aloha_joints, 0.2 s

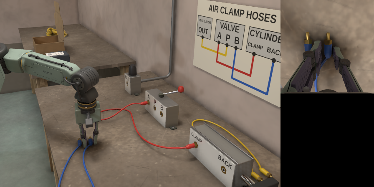R joints -83 105 84 134 -100 -88 -129, 562 110 20, 2 11 -99, 98 -21 -1, 23. Torso joints 561. Base. Camera 371 -741 579, 38 83 -40, 91 -42 0
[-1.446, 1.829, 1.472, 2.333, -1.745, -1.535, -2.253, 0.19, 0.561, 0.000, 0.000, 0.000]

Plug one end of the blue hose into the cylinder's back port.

[-1.446, 1.829, 1.472, 2.334, -1.744, -1.535, -2.254, 0.00, 0.561, 0.000, 0.000, 0.000]
